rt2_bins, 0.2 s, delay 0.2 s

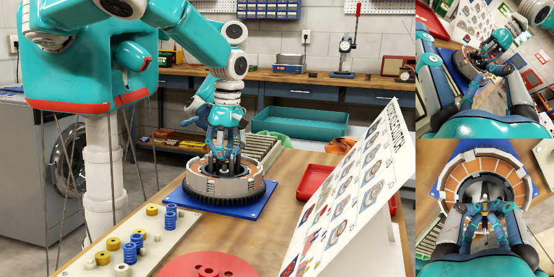R 456 -213 945, 0 -1 -100, -100 9 0, 15, tips 0 -13 122, 15 0 122, 0 16 123, -16 0 122. L 388 -44 979, 52 -85 1, 0 2 100, 12, tips 0 13 123, 96 0 109, 0 -13 123, -93 0 111. Base. Camera 657 -1074 1242, -26 92 -28, 96 28 2

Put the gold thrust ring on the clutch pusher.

0 128 129 124 128 128 128 255 128 128 128 128 128 128 128 128 128 128 128 128 128 128 128 128 128 128 230 128 128 128 128 128 128 128 128 128 128 128 128 128 128 128
